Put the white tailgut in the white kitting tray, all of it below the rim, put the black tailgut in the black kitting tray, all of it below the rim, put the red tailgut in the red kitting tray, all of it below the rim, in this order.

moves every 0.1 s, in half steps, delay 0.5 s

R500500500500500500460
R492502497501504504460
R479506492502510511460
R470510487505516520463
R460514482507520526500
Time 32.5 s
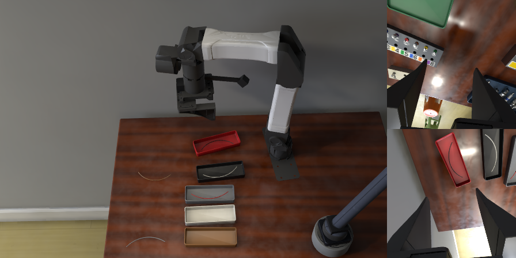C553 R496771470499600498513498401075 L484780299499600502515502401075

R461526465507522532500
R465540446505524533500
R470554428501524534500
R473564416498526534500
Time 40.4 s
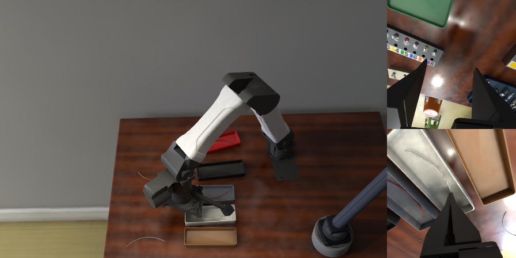C553 R486807402497600500475499403000 L484780299499600502515502401075

R490466492495500510500
R489452491494500514500
R486442488491500517500
R486434488488500519500
R489438488489500518500
R492452491
hold
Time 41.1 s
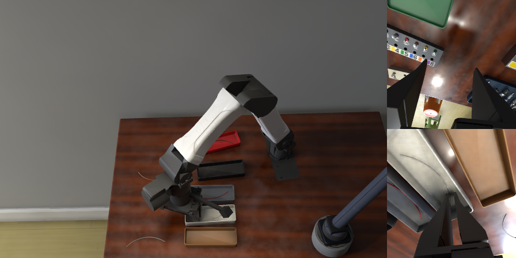C553 R485808402498600500475500403010 L484780299499600502515502401075

hold
hold
R497480503497492508504
R494482511495482510500
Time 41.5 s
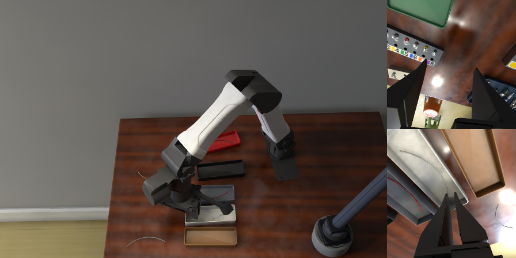C553 R483802401491600496475494403010 L484780299499600502515502401075

R492484518495474510500
R493486528494468511500
R496486544494462511500
R500482562495458512500
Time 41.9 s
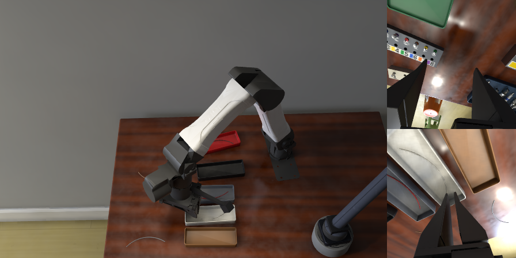C553 R483801400490599495475493403014 L484780299499600502515502401075

R502474574496454514500
R506468578496450517500
R507472577498448518500
R510478577499448517500
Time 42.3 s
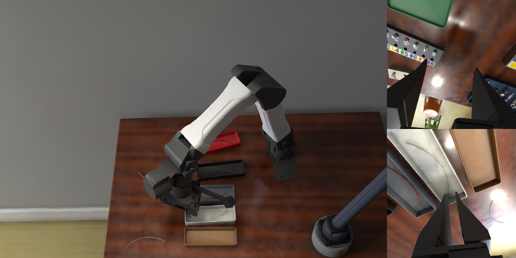C553 R483800404489599494486492401014 L484780299499600502515502401075

R510486577501448516500
R507492577502448514500
R504494580503450516500
R503496581505450514500
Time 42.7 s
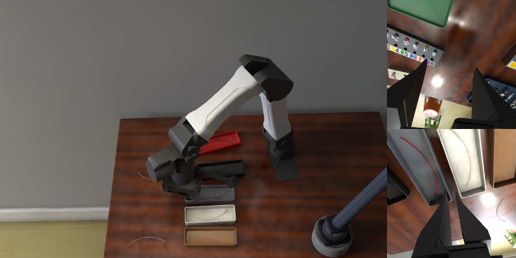C553 R484797415485599493504493400014 L484780299499600502515502401075

R503496581506452516500
R503498581506452516500
R504498580506454516500
R504498580506456516500
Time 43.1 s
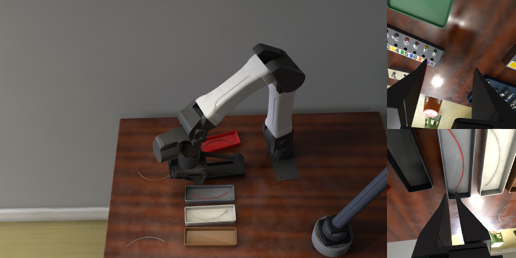C553 R486796428482598493523497403014 L484780299499600502515502401075

R505500577509456516500
R506502575509458516500
R508504574511462512500
R509510573510468508500
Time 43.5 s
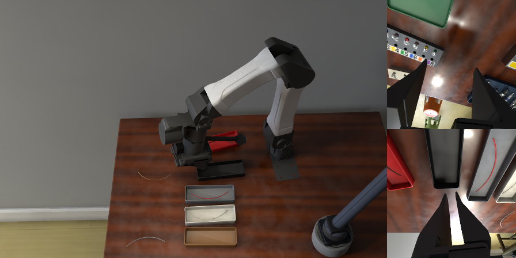C553 R488795441479597494540503408014 L484780299499600502515502401075

R511524566507478496500
R513538556505486488500
R502536541502492487500
R489530529
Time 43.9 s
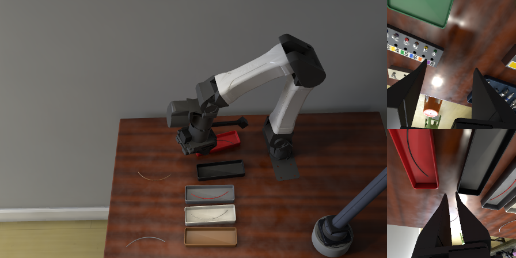C553 R490796453475597496552510415014 L484780299499600502515502401075

R484520515497496494500
hold
hold
R479498497
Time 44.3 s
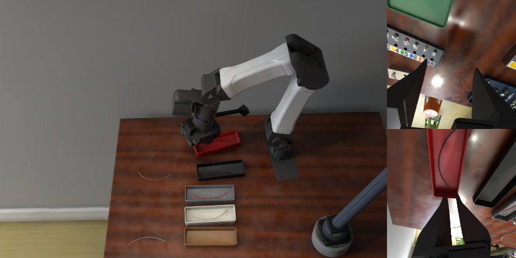C553 R492798462478598499557512419014 L484780299499600502515502401075

R480500499
R479506503499492499500
R478516509500488492500
R477526507501488486500
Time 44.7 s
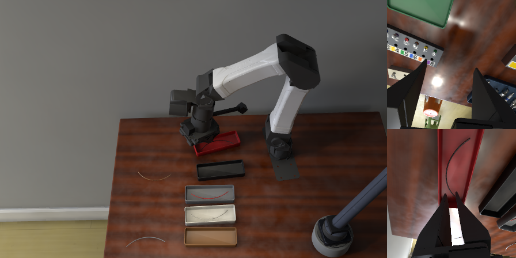C553 R493801465483599500558510419014 L484780299499600502515502401075

R477528507501490486500
R477524504498494489500
R477518504499496493500
hold
hold
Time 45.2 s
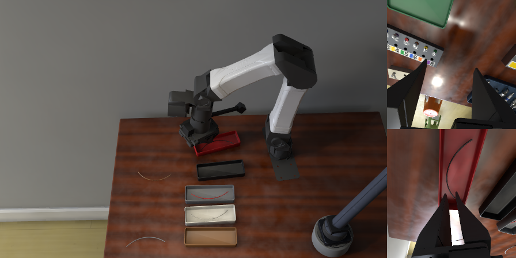C553 R492803465488599500561507421014 L484780299499600502515502401075

hold
R481498503
R483500502500500503500
R491508502499500499500
